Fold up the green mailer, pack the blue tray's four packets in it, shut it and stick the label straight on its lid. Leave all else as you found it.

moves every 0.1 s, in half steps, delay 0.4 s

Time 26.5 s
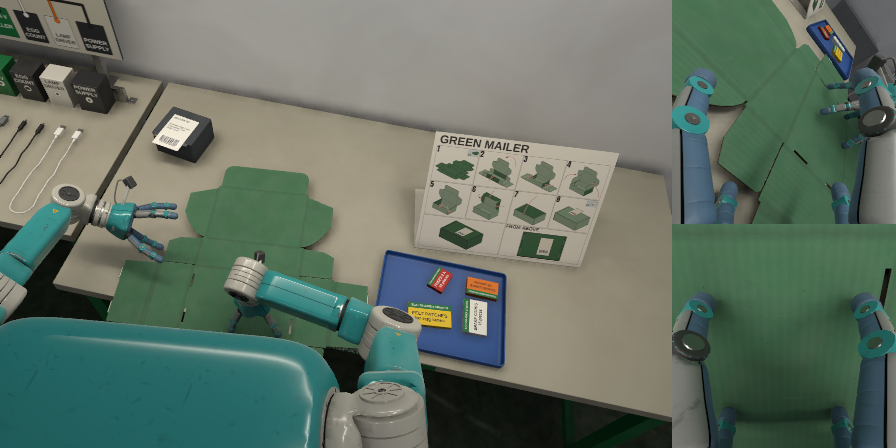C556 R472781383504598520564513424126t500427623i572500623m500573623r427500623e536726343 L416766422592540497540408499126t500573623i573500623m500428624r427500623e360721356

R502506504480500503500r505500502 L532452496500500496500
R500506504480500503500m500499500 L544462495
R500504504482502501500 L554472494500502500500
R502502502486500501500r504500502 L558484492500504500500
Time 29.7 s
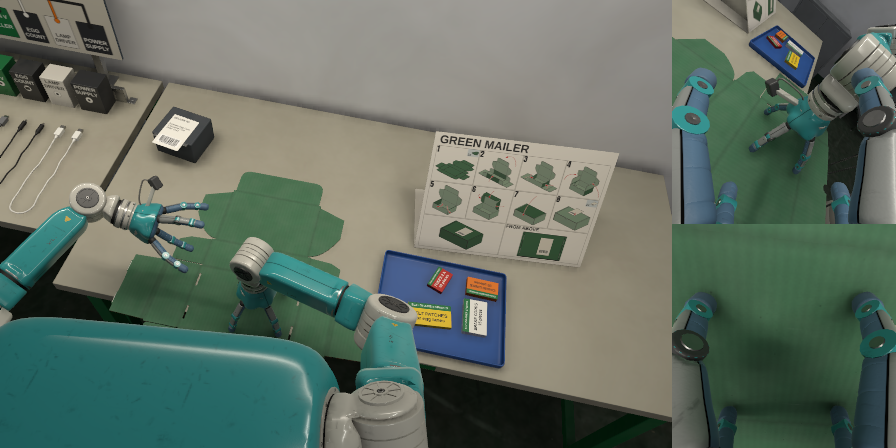C556 R472783384501600499563499423126t500427623i573500623m500572623r427500623e534723347 L436743402593535489532408478126t500573623i573500623m500428624r427500623e354726347

R493492577 L491524396526498492500e480526383
R495498577 L491522396524498492500
R498510550 L493522396524498492500
R498524524 L493524396524498492500
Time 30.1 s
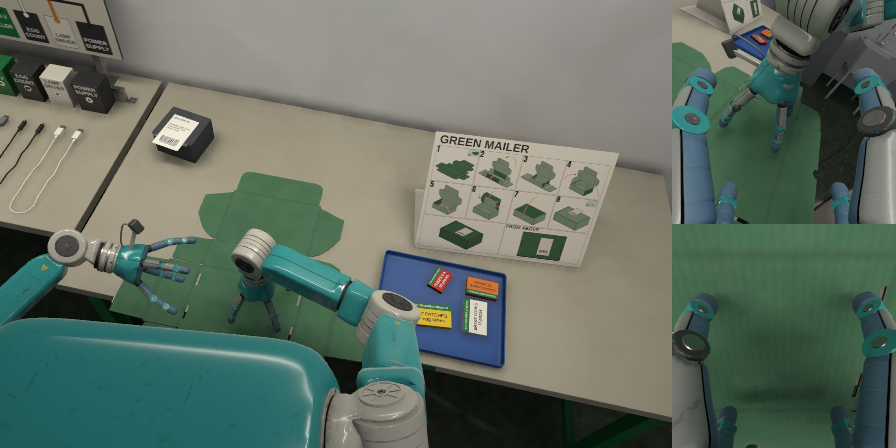C556 R473777387501600499556499417126t500428623i573500623m500572623r427500623e534721348 L434746380595532495527412462126t500573623i573500623m500428624r427500623e343733327

R498530506 L497526400524498492500
R500528500 L504532408522498492500
R500518498 L518544421520500493500
L533556433516502495500
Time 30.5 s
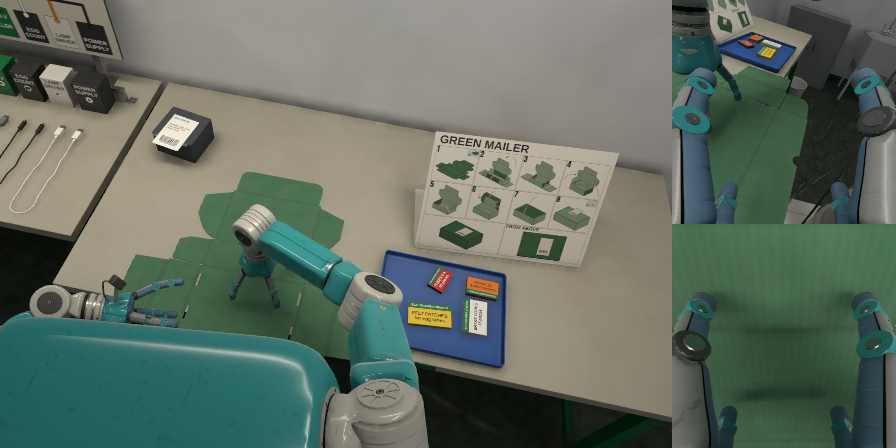C556 R472780401501600499556499417126t500427623i573500623m500572623r427500623e525716354 L431752355597526503523420445126t500573623i573500623m500428624r427500623e339737295

Ri499500500 L542568449512502495500
L546574465510502497500
L542572493508502499500
L531562520
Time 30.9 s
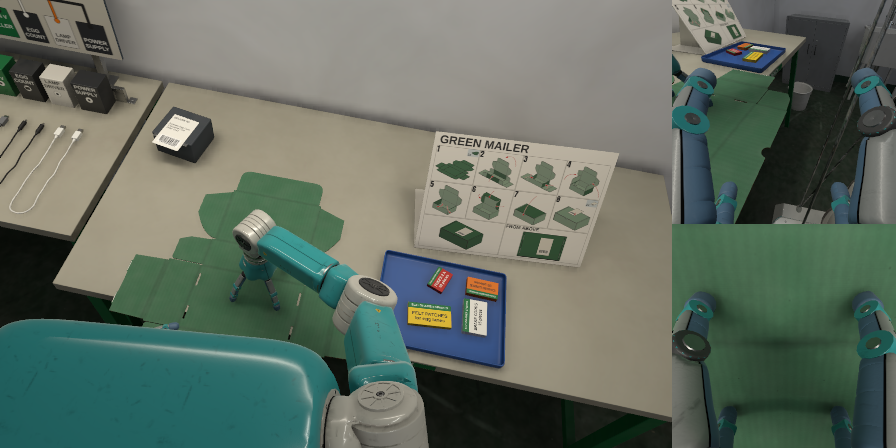C556 R472783401500600500556500417126t500427623i574500623m500573623r427500623e524716353 L435761337598520507519427434126t500573623i573500623m500428624r427500623e343737276

Rt500501500i498500500 L521528539
Ri498500501r501500500 L511494541
L504464530
L501442520500500500500m500499499e489498509
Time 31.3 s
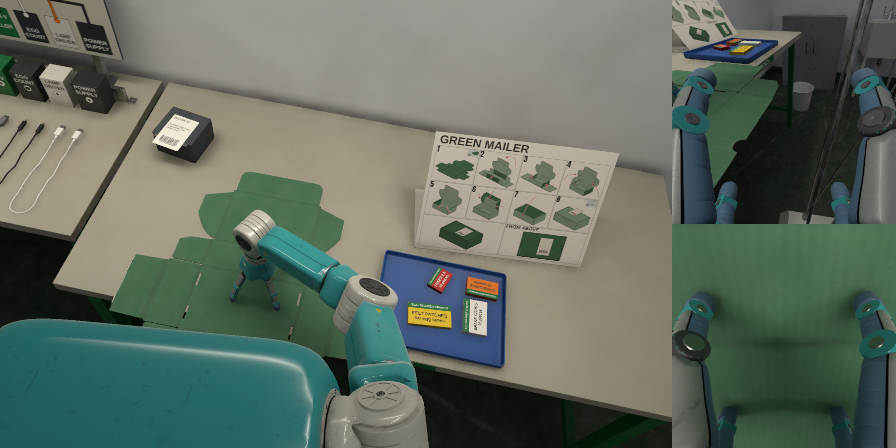C556 R472783401500600500556500417126t500427623i574500623m500573623r427500623e524717353 L443775334598518507518431430126t500573623i573500623m500428624r427500623e351740274

L504432522
L506434532
Rt500501501i498500501 L505442544502504502500
Ri497500501 L504452552502508506500
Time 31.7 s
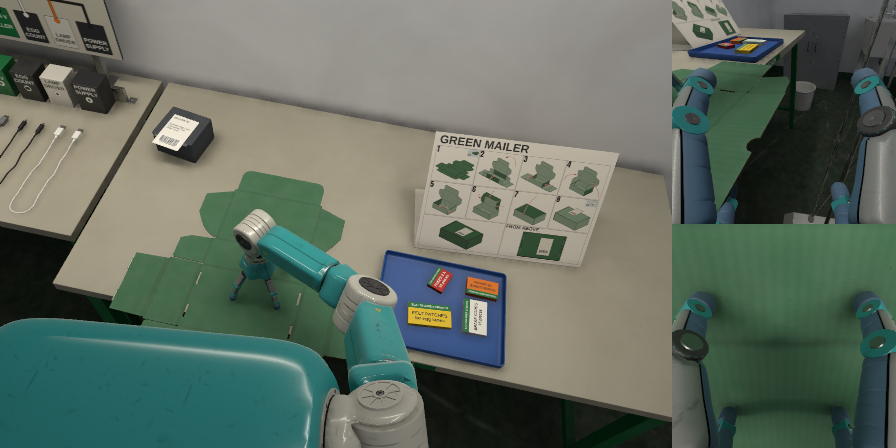C556 R472783402500600500555500417126t500427623i574500623m500573623r427500623e524716353 L445773340598518507518430431126t500573623i573500623m500428624r427500623e354743280

L502464562503510508500m500498499
Rm500500501 L501476568503512510500
L501492570505512510500
Rr502500501 L501506570505512510500m500494498
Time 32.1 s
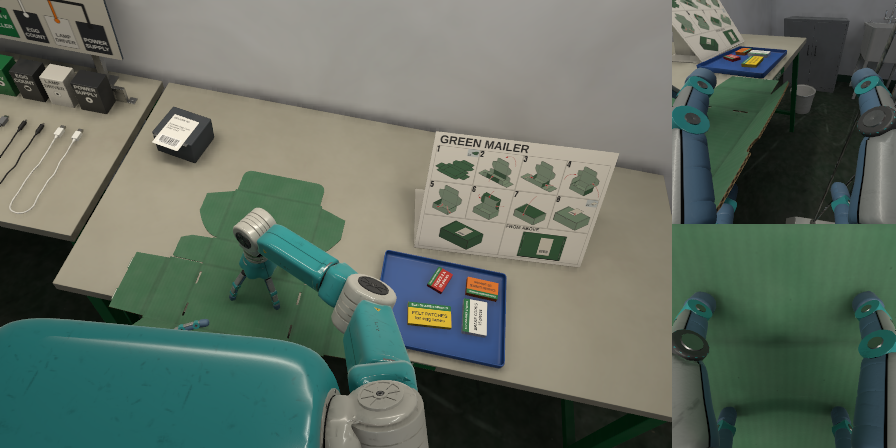C556 R472783402500600499555499417126t500427623i573500623m500573623r427500623e523716353 L446762347598519505517430431126t500573623i573500623m500428623r427500623e351743286

L501522564505512510500m500492498
L498530554505512510500m500491497
R502508496m500501499 L496522534503508508500m500489496
Rt500502500 L493506513500500506500m500487495
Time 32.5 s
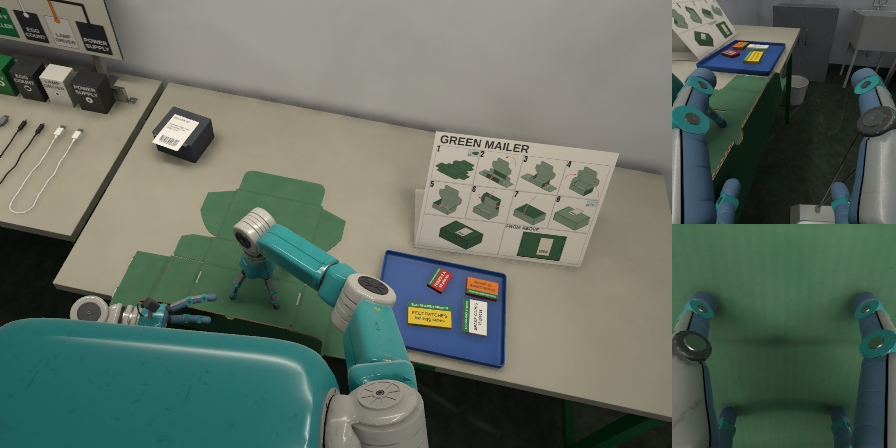C556 R472783402500600499555499417126t500427623i573500623m500573624r427500623e523716353 L446760360596526496516431430126t500573623i573500623m500432624r427500623e351743303

Rt500503501r501500501 L475484490493490511500m500483493
L452466475485482517500m500481492e445482464
Rt500503501 L442464468481478521500m500484492e439476458
Ri497500502 L441474466481480521500m500488494e443474462
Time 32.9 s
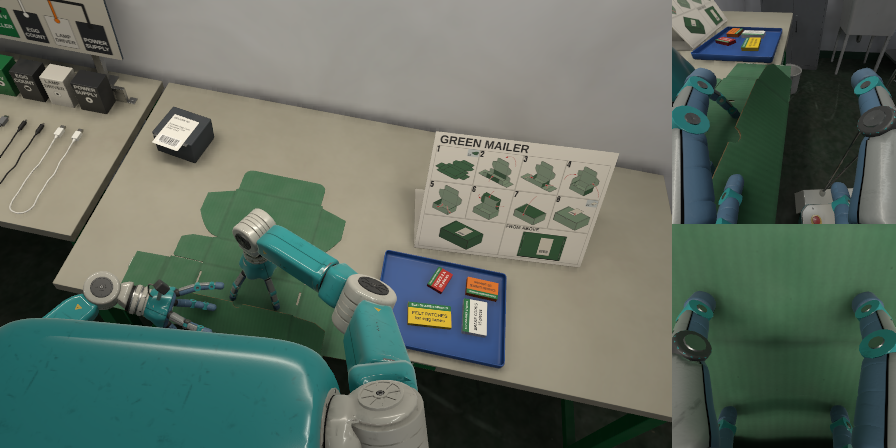C556 R472783402501600500555500417126t500426623i573500623m500572624r427500623e524716353 L446764368594531489514432428122t500573623i573500623m500437627r427500623e354742317

L444498472483486519500
L442520478485490517500m500496498
Ri496500501 L442530480485492517500m500501500
L447530484485492515500m500506503
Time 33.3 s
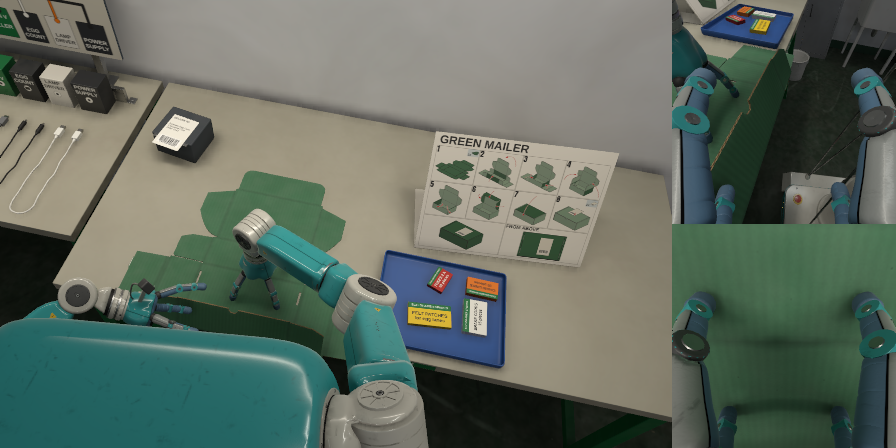C556 R472783402500600500555500417126t500427623i573500623m500573623r427500623e524716353 L437759363590542497532428438126t500573623i573500623m500423621r427500623e344739311

Rr502500500 L458516503487496513500m500508504
L474500526487498509500m500507503
L489486547486500505500m500505502
L504478558486502501500
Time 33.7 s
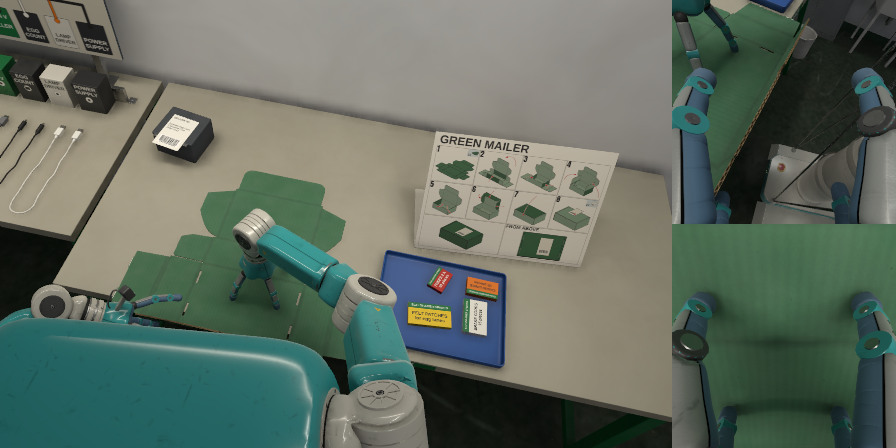C556 R472783402501600500555500417126t500427623i573500623m500573623r427500623e524716353 L424763358584554498546427449126t500573623i573500623m500419619r427500623e335734305

Rt500503502 L520478561486504501500
L534480558486504501500
L548484549486504503500m500501501
Rm500500499 L557488538486504503500
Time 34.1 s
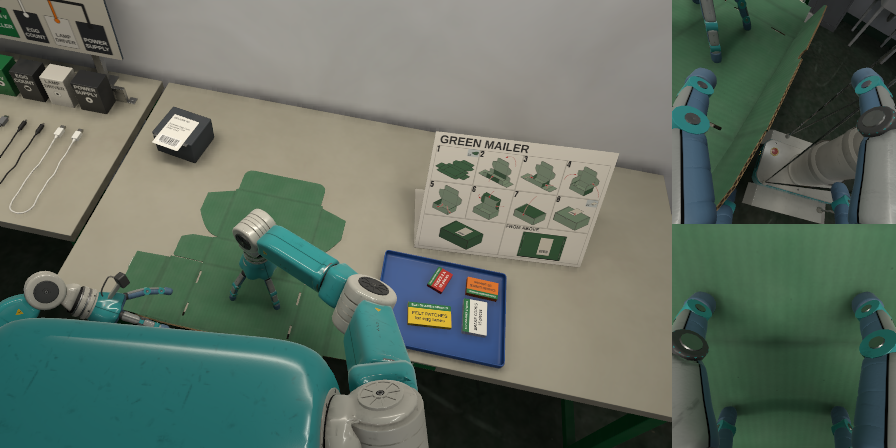C556 R472783402500600500555500417126t500427623i573500623m500573623r427500623e524716353 L420763365581558494551425458126t500573623i573500623m500426623r427500623e332731309

Ri496500502 L564494522486504503500
Rt500504501 L567498505484504503500m500502501e553512540
Rr502500501 L565502487484504503500
L562506474484504503500m500502501
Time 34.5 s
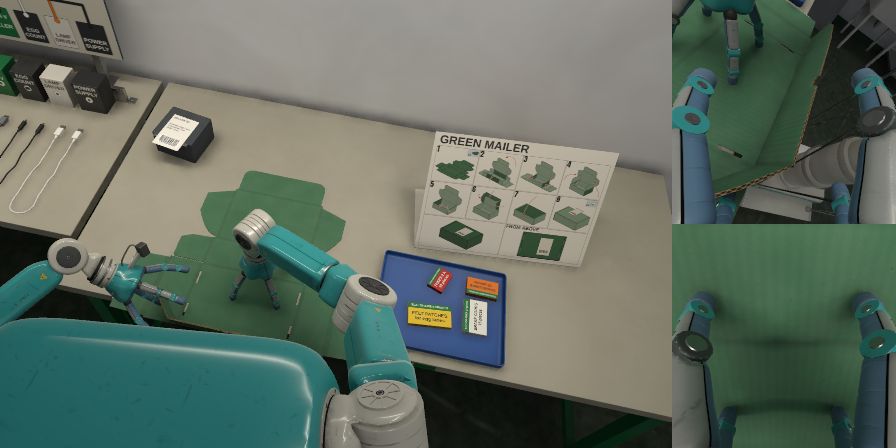C556 R472783402500600500555500417126t500427623i573500623m500573623r427500623e524716353 L428760376580558485551421465126t500573623i573500623m500426623r427500623e339731326

Rm500500501 L549512458484502505500m500503501
L537514451486502505500
L520510467492502503500
L505502488
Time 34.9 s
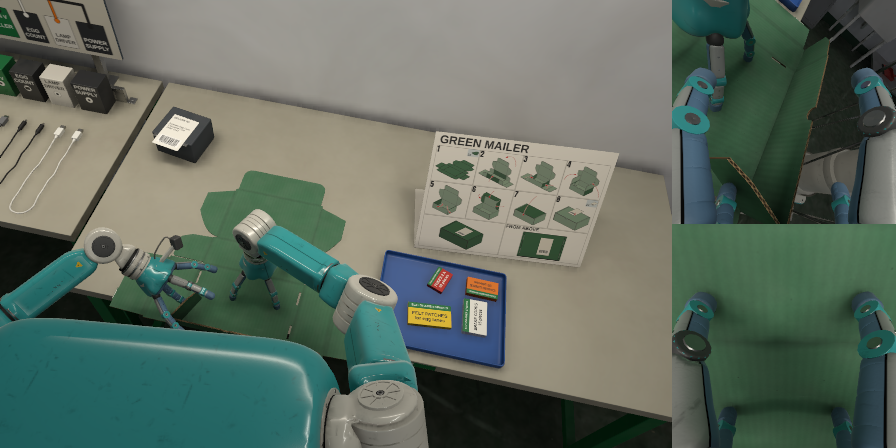C556 R472783402500600501555500417126t500427623i573500623m500573622r427500623e524717353 L441760376578558476552419473126t500573623i573500623m500426623r427500623e350733336

hold
Lm500501500
L500494500
L496470500
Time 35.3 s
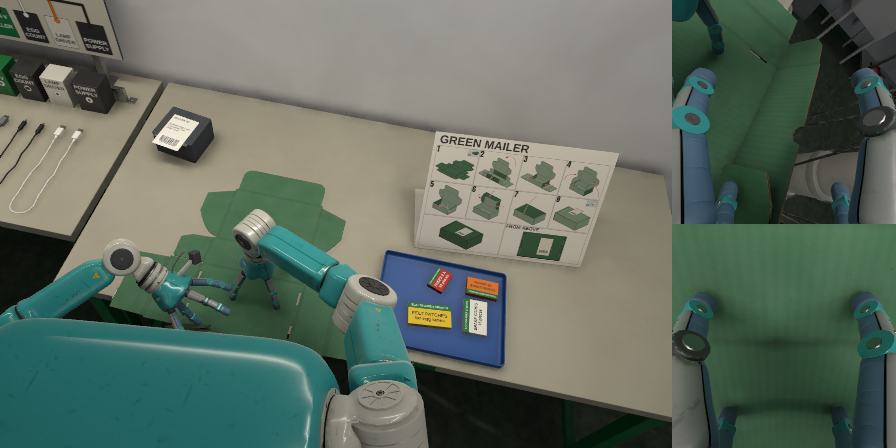C556 R472783402500600501555500417126t500427623i573500623m500573623r427500623e524716353 L448763368576558471554419478126t500573623i573500623m500428624r427500623e355735336

R502504494m500499500r502500501 L490444505m500499500
R501484492498502498500m500499501r502500502 L486438525
R503464484498504500500 L481446547
R503466454498502500500t500501500i499500500r500500501 L475454568498494498500
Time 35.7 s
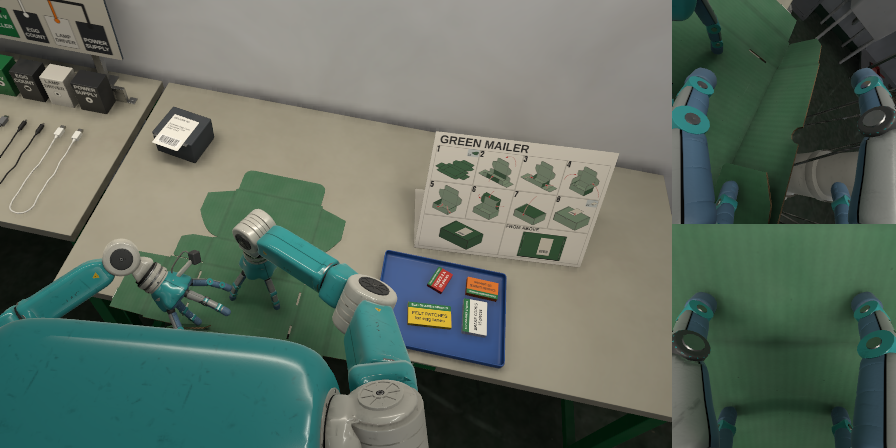C556 R472783402500600500555500417126t500427623i573500623m500573623r427500623e524716353 L448762368576558470554419479126t500573623i573500623m500429624r427500623e355735336

R506482417t500498499i502500499m500500499r500500499 L466462583498488494500e500480526
R506498411t500497499i503500499r499500499 L456482589499480490500
R503508430i503500499m500500499e528532468 L452504590499476488500
R501524462m500501500 L450526588499474490500
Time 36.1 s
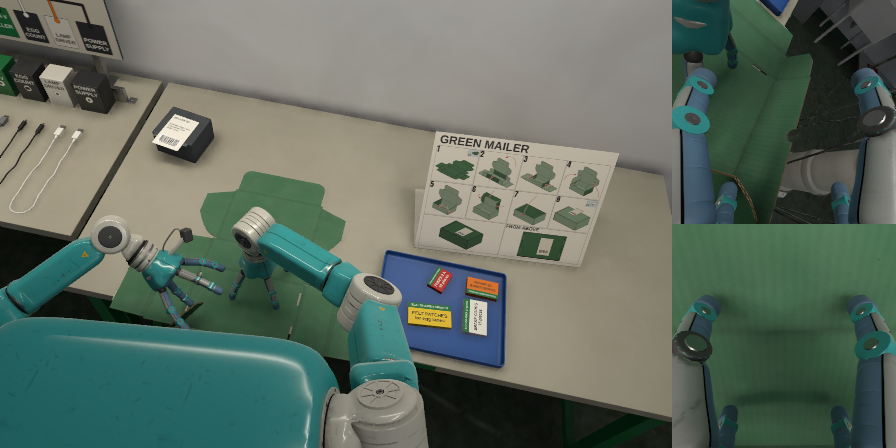C556 R472779399500600500554500416126t500430624i570500625m500573624r428500624e526716353 L444750376576558471554419479126t500573623i573500623m500427623r427500623e353731341

R501532486 L450536586499476490500
R500522498 L454542583499476490500
R500506498502500500500 L456546581499478490500
R500502498506500498500 L456548581499478490500
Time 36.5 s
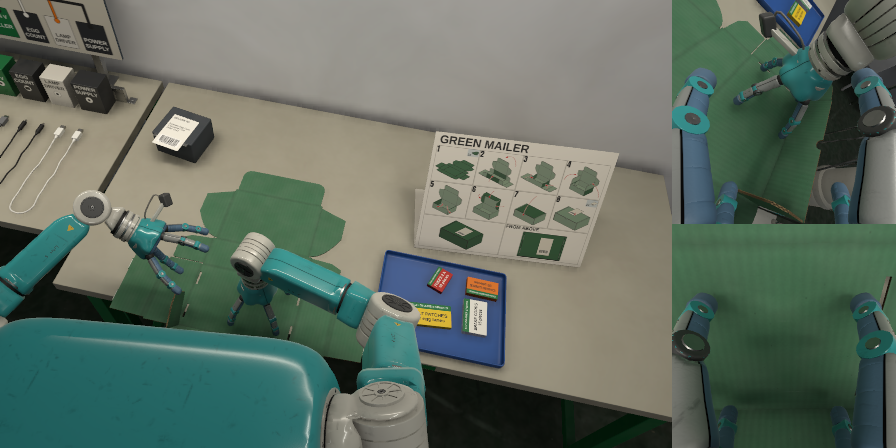C556 R473780383501600499554499416126t500428623i572500624m500572623r428500624e534722348 L435748396584552482551415488126t500573623i573500623m500428624r427500623e352727345

R500500498512500497500 L456546581497478492500
R500498496518500497500m500499500 L461540571498482494500
R500496494522500494500 L470532554500490498500
R500498494520500495500r501500500 L482518529
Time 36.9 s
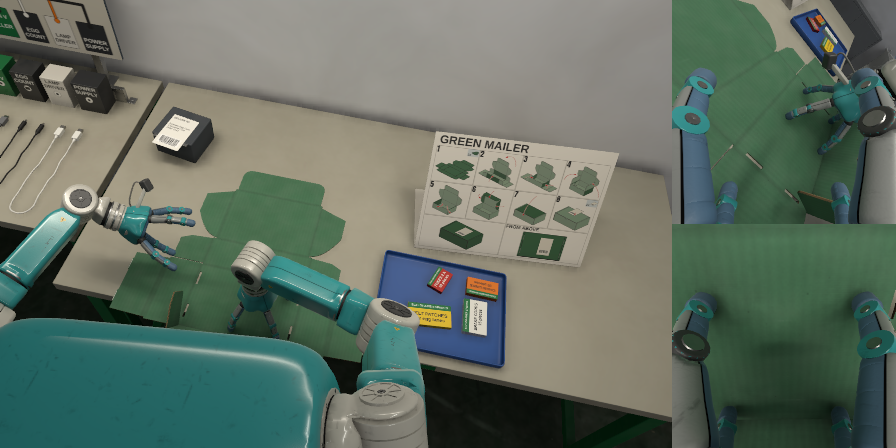C556 R473783383501600501554500416126t500427623i573500623m500573623r427500623e535724346 L425758414589545496545411497126t500573623i573500623m500428624r427500623e355727347

R500500496518500495500m500498501
R500500496516500495500 L498500500
R500500496512500497500
R502500498508502497500m500497501r501500500
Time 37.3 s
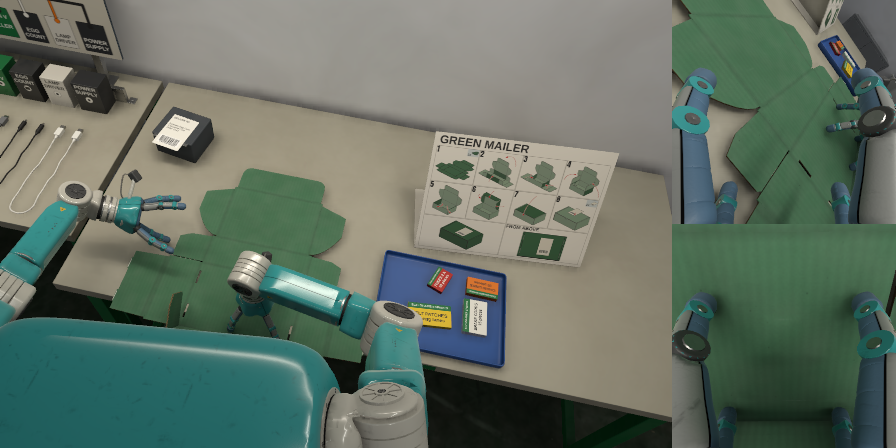C556 R473782382503599513554509417126t500427623i573500623m500574623r427500623e536725345 L418766428591541505541409502126t500573623i573500623m500428624r427500623e363722356

R502502500
hold
Rr502500501
hold
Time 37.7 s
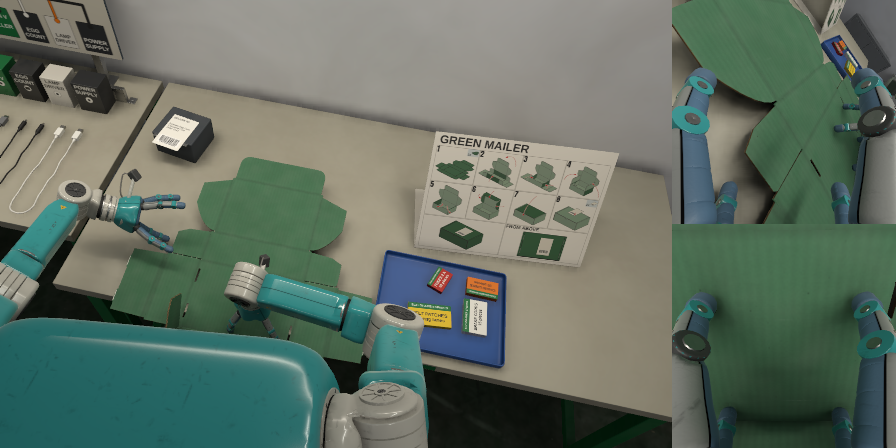C556 R473781382505598521554516418126t500427623i573500623m500574623r427500623e537725344 L417766429591542505542409502126t500573623i573500623m500428624r427500623e365721358

L504496498
Rm500497502r502500502 L520496495500500498500
L535498489500500496500
Rr503500502 L545500487500500494500
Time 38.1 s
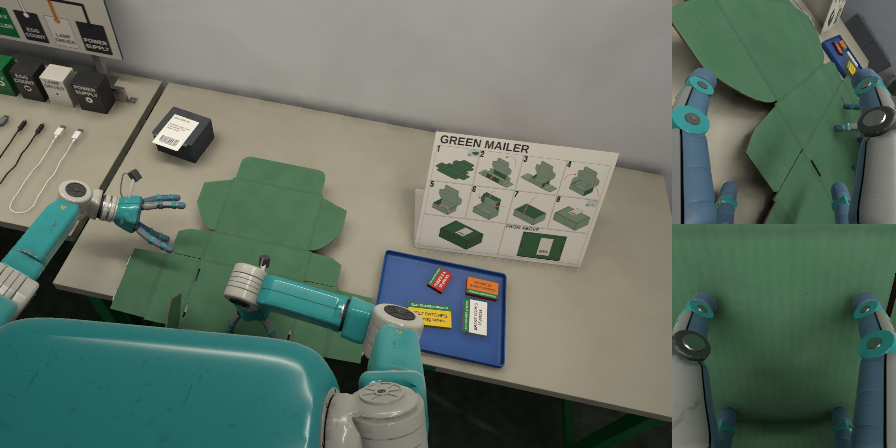C556 R473781382505597522554516417126t500427623i573500623m500573623r426500622e537725344 L417766429591542505542409503126t500573623i573500623m500428624r427500623e365721358

R500504500500500500500m500496501 L543494489502500494500
R500506502492500501500 L531472492501500492500
R502508504484500501500 L526452492501500492500
R502508506480500503500r502500500 L530448492
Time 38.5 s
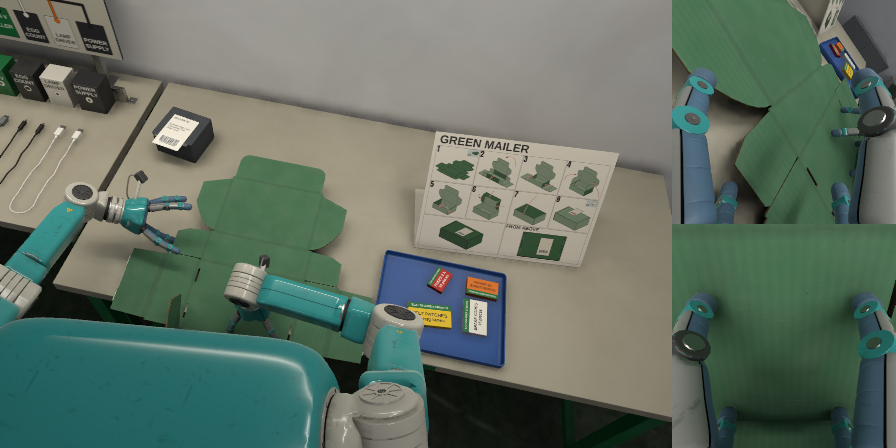C556 R473781382505597522554516417126t500427623i573500623m500573623r427500623e537725344 L422766428591540505540408503126t500573623i573500623m500428624r427500623e366722357

R502508504478500504500 L541456489m500501500
R502508504480500503500 L549468488e514510493
R500508502484500501500 L555478486500502498500
R500504500490500501500 L559492486500504498500m500503501
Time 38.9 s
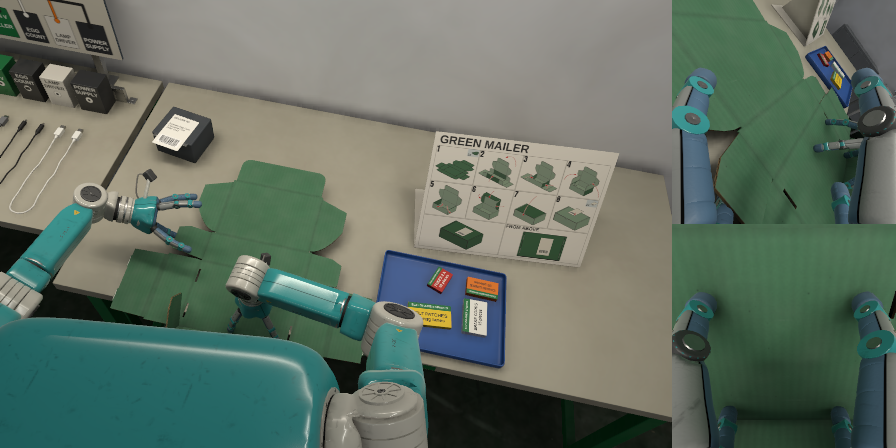C556 R473782382503599513554509417126t500427623i573500623m500573623r427500624e537725345 L429760426593535506535406502126t500573623i573500623m500426623r427500623e366725354

Ri499500500 L557506486500504500500m500504502
R502504500 L551520486500506500500m500504502
L545532489500506500500m500504502
Rm500499501 L537544489500506500500
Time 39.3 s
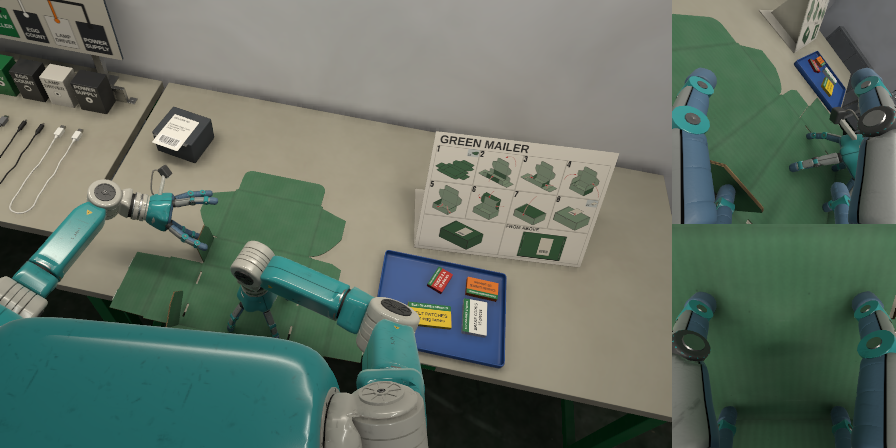C556 R473783383501600500554499416126t500427623i573500623m500572623r428500623e535724346 L440754423594535505535406501126t500573623i573500623m500425622r427500623e368727353

Ri498500501m500500501r501500501 L528546492500504500500m500503501
L514526495
L504508498
Rr501500500 L500500500m500499499
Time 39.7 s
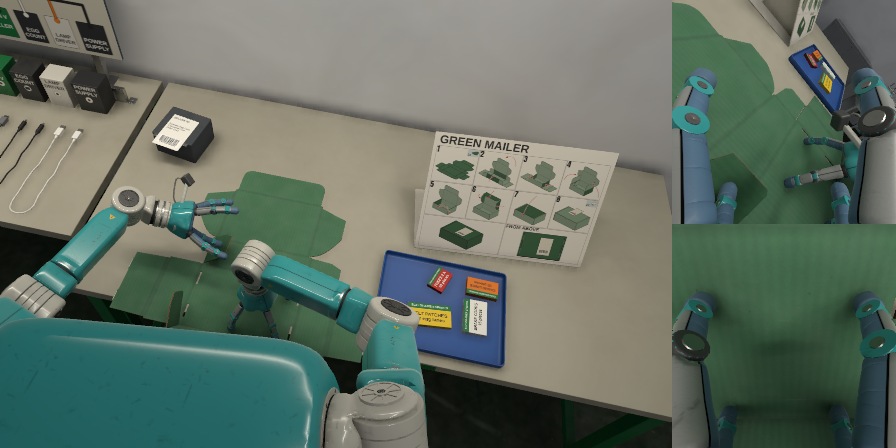C556 R473783383500600500554499416126t500427623i574500623m500571623r428500623e534723346 L451760421594535501535406500126t500573623i573500623m500428623r427500623e375727354

Ri498500501m500500499 Lm500498499
Lm500497499
Rm500501499 Lm500497499
R502498498r500500501 L498488502m500496499
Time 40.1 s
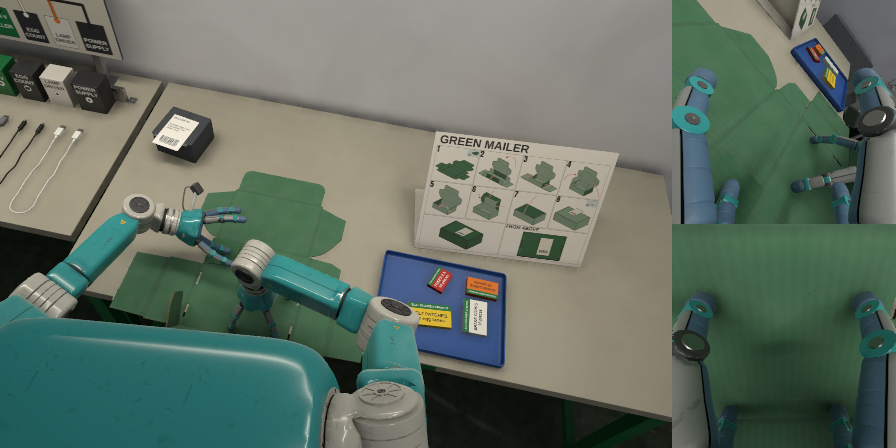C556 R473783383500600499554499416126t500427623i573500623m500572624r428500624e534723346 L454765420594535500535406500126t500573623i573500623m500431624r427500623e380727355

R502480498i497500501r500500501 L495460508
R506460496500498502500r499500500 L491434515m500497499
R521442484507494510500i499500500 L489422517
R538434469513488517500i501500499r500500499e580500474 L491430515
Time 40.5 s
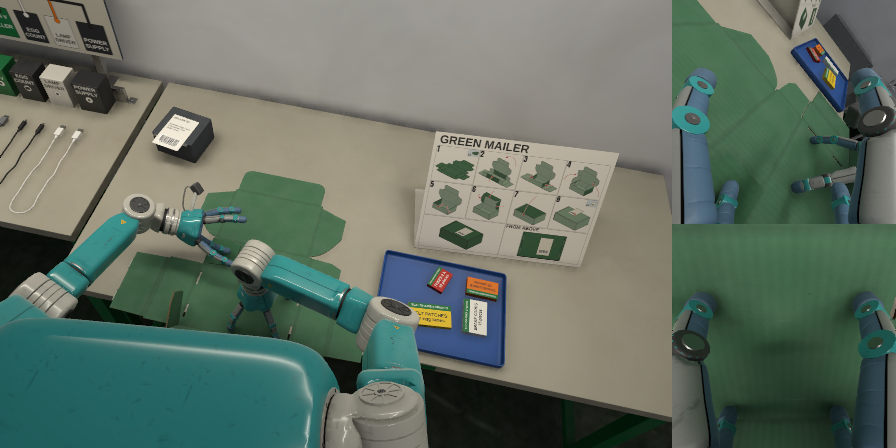C556 R473783383500600500554499416126t500427623i573500623m500572623r428500623e534723346 L454765420594535500535406500126t500573623i573500623m500429624r427500623e380727355

R553430456518484523500i502500499 L497458508m500501500
R556428448520482525500
R556436442522480527500
R550448440522480527500 L500500494498500504500
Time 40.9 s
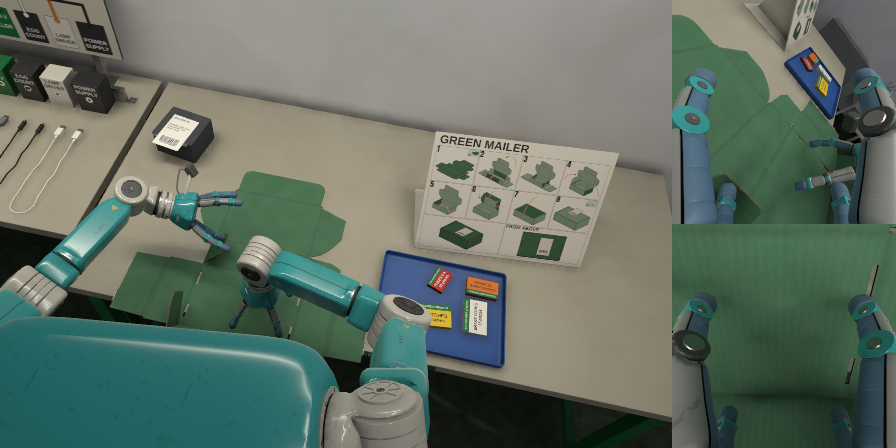C556 R476774381496600503557505418126t500427623i571500624m500572623r427500623e540722346 L452752424594535500535406500126t500573623i573500623m500426623r427500623e376724357

R544462441520480527500 L503506480495494516500
R536474443520480527500 L504514468492488527500
R526488446522482527500 L505516460490486531500e469512482
R517498453522482527500 L505516460490486531500
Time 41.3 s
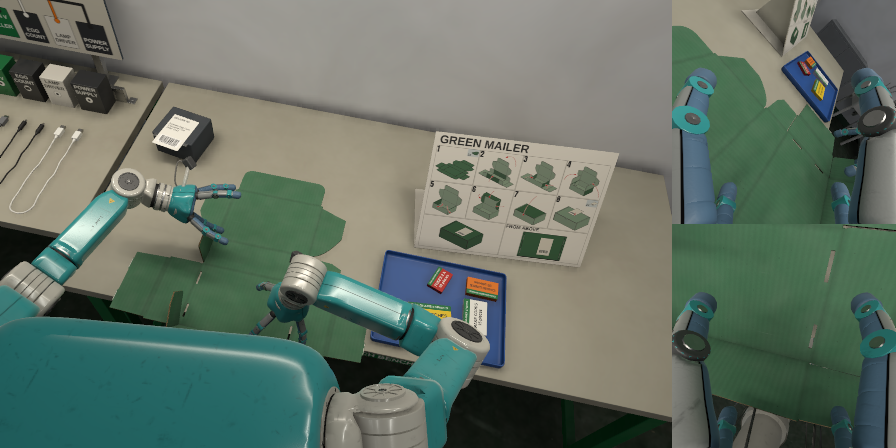C556 R487760370476596517564528429126t500427623i572500623m500572623r427500623e563721335 L451749425594535500535406500126t500573623i573500623m500427623r427500623e375723358

R509508461520482525500 L505518462490486531500
R502516470520480525500 L503518464490488531500
R494524476522480527500 L501520464490488531500
R489528483522482527500 L501520464490486531500
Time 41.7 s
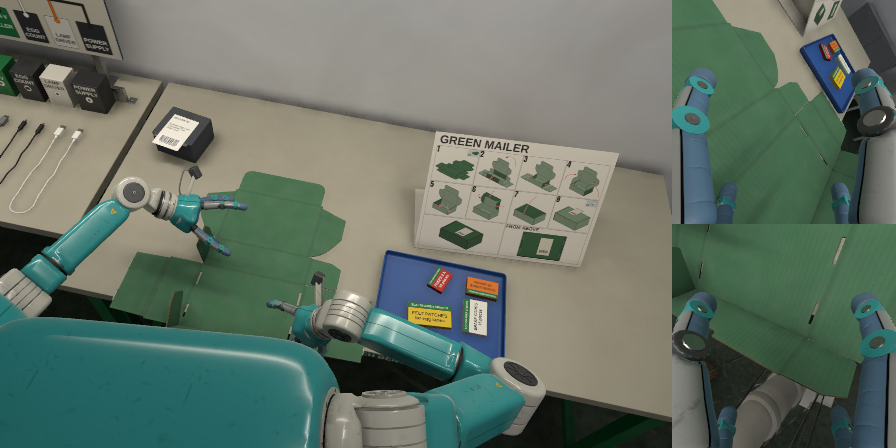C556 R494756357453584527566554447126t500427623i572500623m500572623r427500623e584716311 L452753417583555505555417510126t500573623i573500623m500427623r427500623e368725355

R481532489522482527500 L501522464490486533500
R480530497520484525500 L500524466492486533500
R488518499511490513500 L498526466490486531500
R496504500 L497526464490488531500
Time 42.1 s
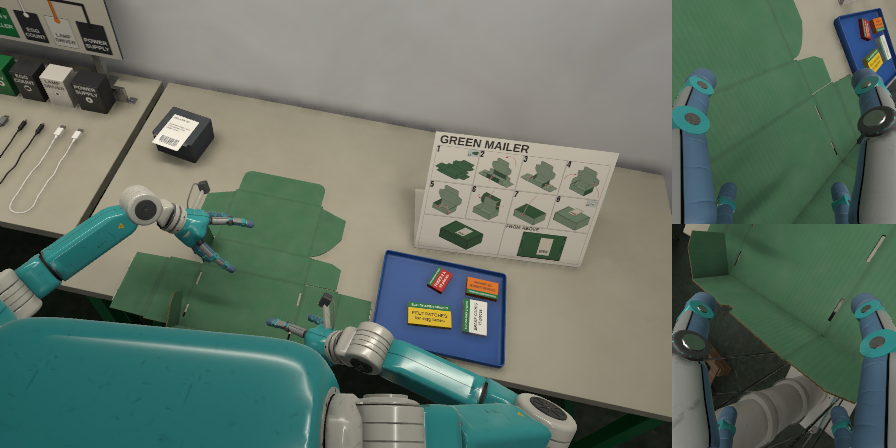C556 R493761352434569531560572466126t500427623i572500623m500572623r427500623e589714298 L453758409567574508571433522126t500573623i573500623m500427623r427500623e365724355

L497524464490488531500
L495526464490486533500
L495528464490486533500
L495528464492488531500e534506502
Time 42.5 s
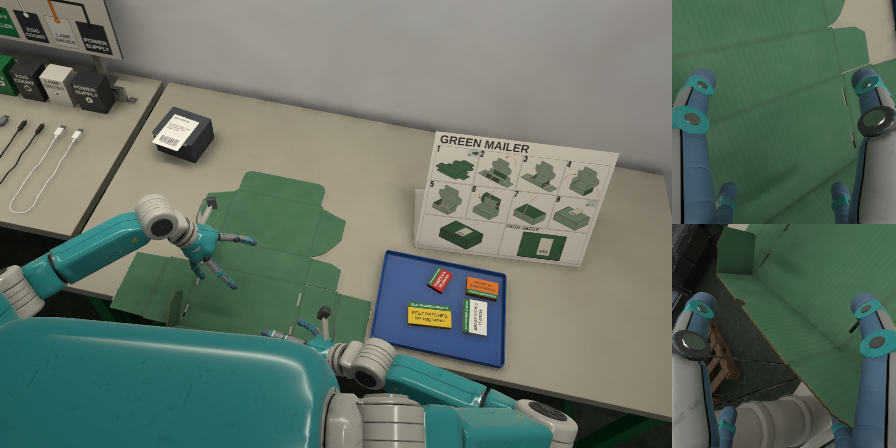C556 R490765351425559531554581478126t500427623i572500623m500572623r427500623e589714298 L452764403550586508581450532126t500573623i573500623m500427623r427500623e367723356

L493528462490488531500
L491530463490486533500
L494528466492486533500
L496528470492488529500
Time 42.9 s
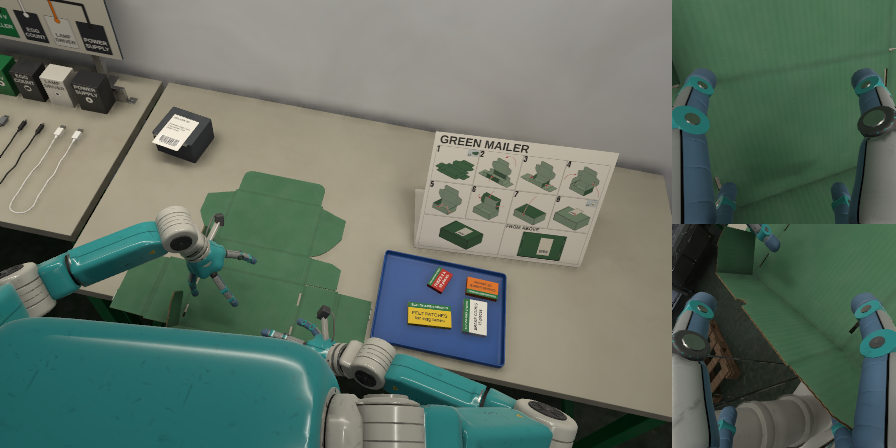C556 R490765351425559531554581478126t500427623i572500623m500572623r427500623e589714298 L450770395527596506586473543126t500573623i573500623m500427623r427500623e372722358

L497530482
R502494504500498502500 L498532494498498504500
R512484525500494502500 L498532498
R519476549500490500500 L500528500
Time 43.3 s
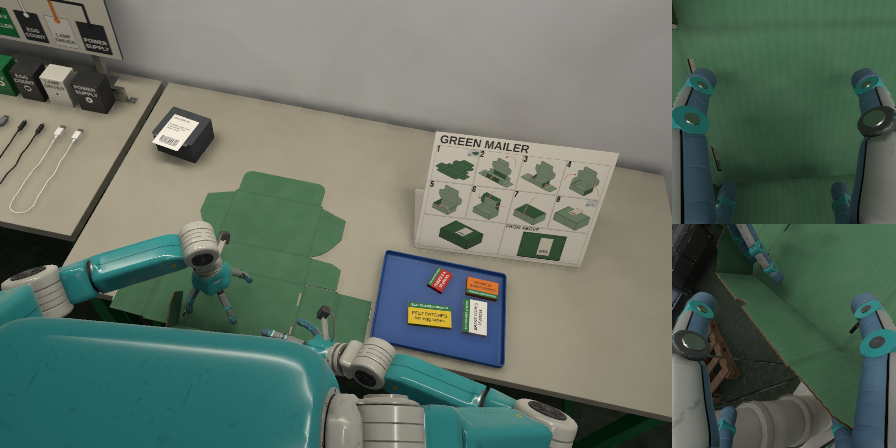C556 R490765351425559531554581478126t500427623i572500623m500572623r427500623e589714298 L448777388504600501585496553126t500573623i573500623m500427623r427500623e380723358

R516474561500488500500
R506478564500486500500 L498512498
R490482563500486498500 Lm500501501
R474486558500486500500e475488566
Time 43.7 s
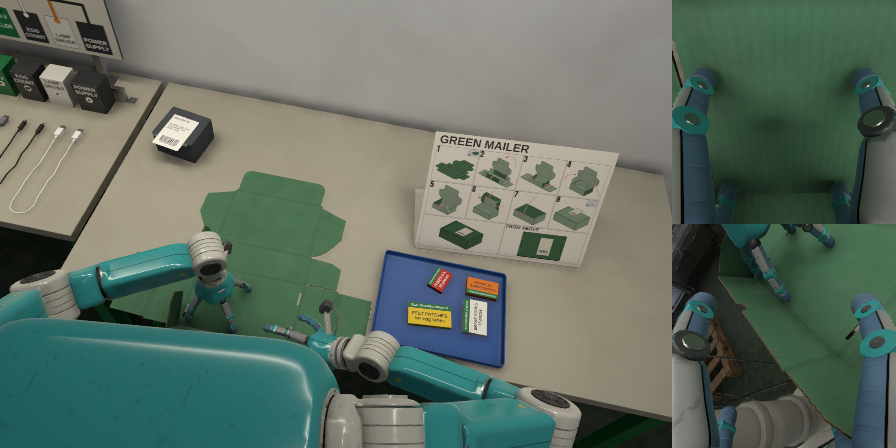C556 R491763355424558529554581480126t500427623i572500623m500572623r427500623e590710302 L448784386499600499584501554126t500573623i573500623m500427623r427500623e383725357

R457490547500484500500 Lm500502501
R446494536500484500500 Li499500501r501500501
R437498520500486500500
R436502505500486500500 Li498500501m500502501r502500501
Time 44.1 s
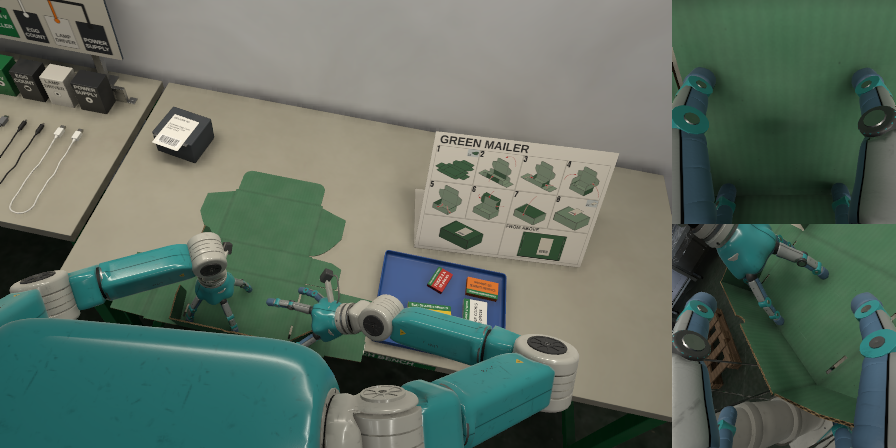C556 R491759368422558521557581485126t500427623i572500623m500573623r427500623e590699320 L448784386500600500584500555126t500573623i573500623m500426623r427500623e383725357

R439508486500486500500m500498501
R444512472500486500500 Lm500503501
R451514459500486500500
R461514459500488502500m500498501
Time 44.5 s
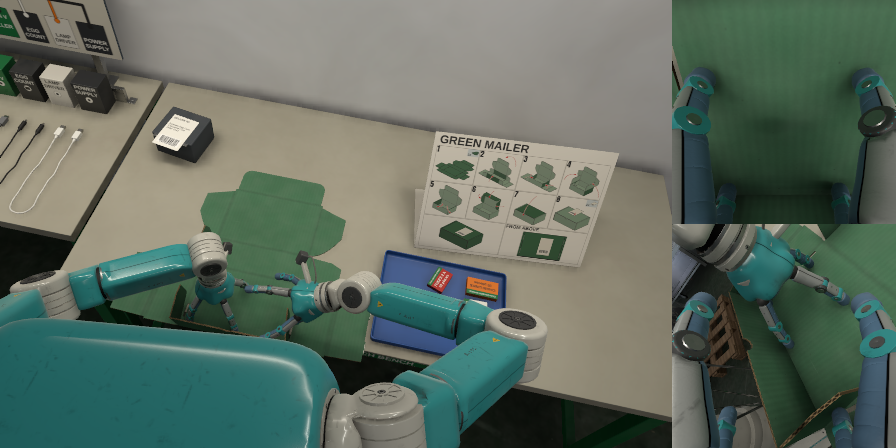C556 R479759374420558512558581491126t500427623i572500623m500574623r427500623e581702332 L448784386500600500584500555126t500573623i574500623m500426623r427500623e383725357

R480508473
Rm500498501 Lt500499501m500503502
hold
R500498500 Li497500501r503500501
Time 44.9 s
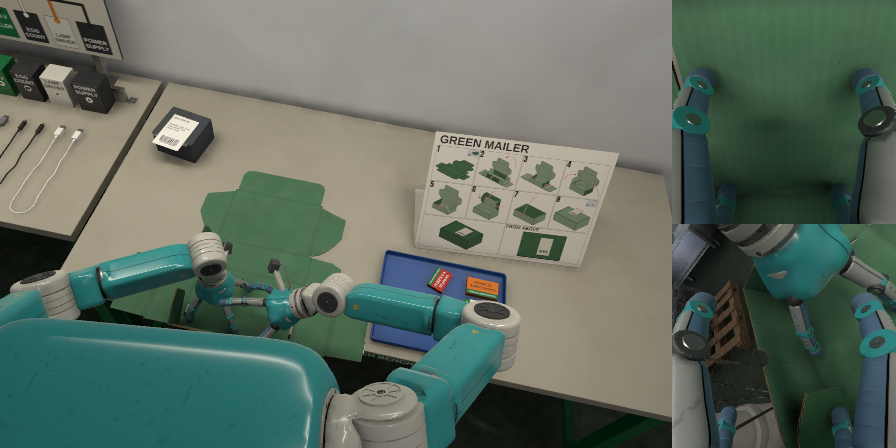C556 R467762367419558503558581498126t500427623i572500623m500573623r427500623e573708337 L448784386500600500584500555126t500573623i573500623m500427623r427500623e383725357

Lt500499500
R502488502
R509460507 Lm500504502
R515436513 Lm500504501
R517424515
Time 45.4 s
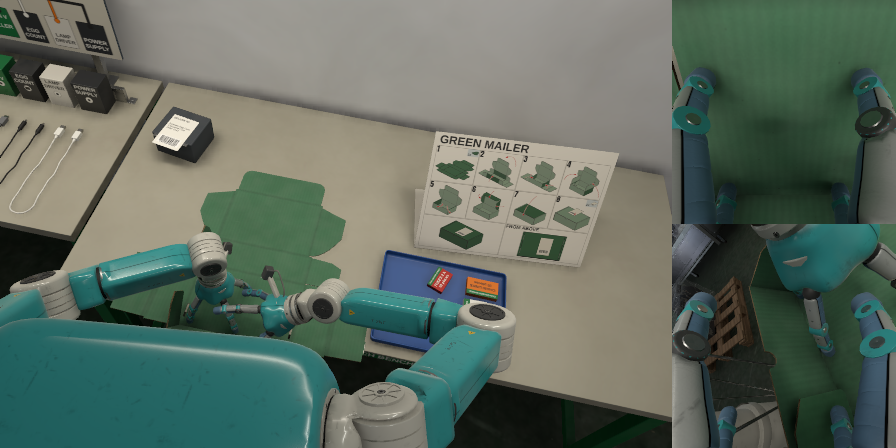C556 R466762365419558502558581498126t500427623i572500623m500572624r427500623e572708337 L448784386500600500584500555126t500573624i573500623m500426623r427500623e383725357

R521432521m500500499 Lm500504501
R535462540
R550496555500500500500m500501499 Lm500505502r503500501
R565516566 Li497500501
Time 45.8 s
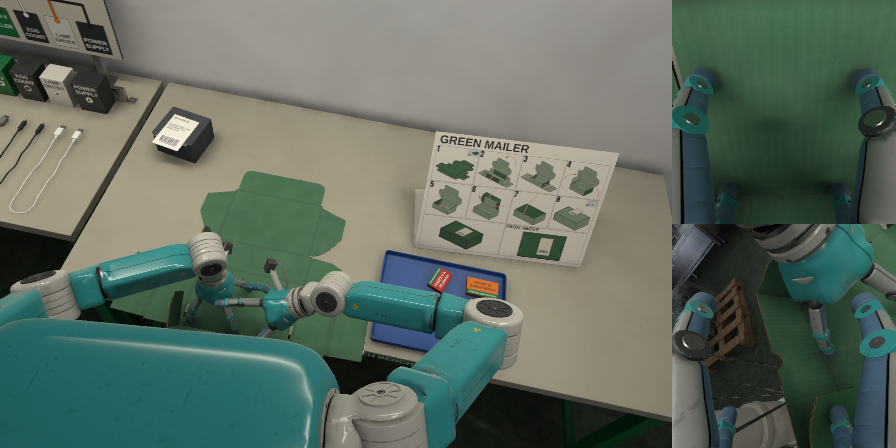C556 R468755367419558502558581498126t500427623i572500623m500572624r427500623e575704338 L448784386500600500584500555126t500573623i573500623m500427623r427500623e383725357

R575526569500502502500m500501500
R583532568501510510500 L500508498
R585536564503516516500 L500506498502500500500
R584538560503516518500 L500506496508500499500
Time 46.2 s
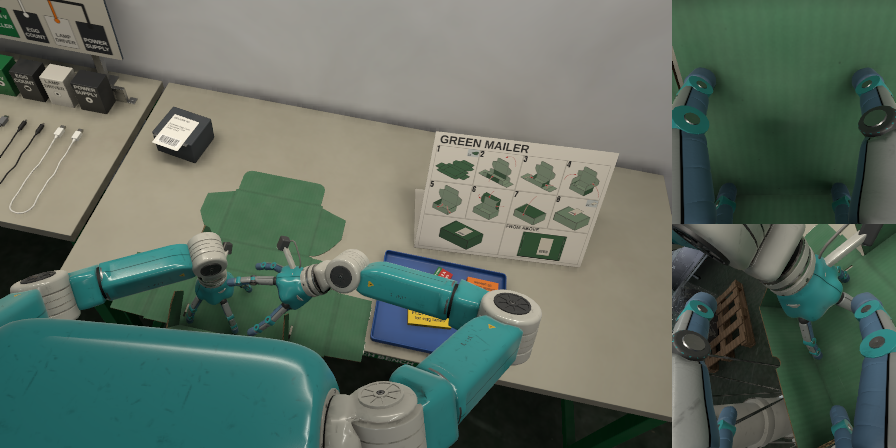C556 R475747374419558502558581498126t500427623i572500623m500572623r427500623e579699337 L448784386500600500584500555126t500573623i573500623m500427623r427500623e383725357

R584538558503516516500 L498504494516502497500
R584540558503516516500 L498502494520500497500i497500501r504500502
R578538555503514514500 L498502494522500496500i498500501
R569534547 L498504494520500495500m500505502
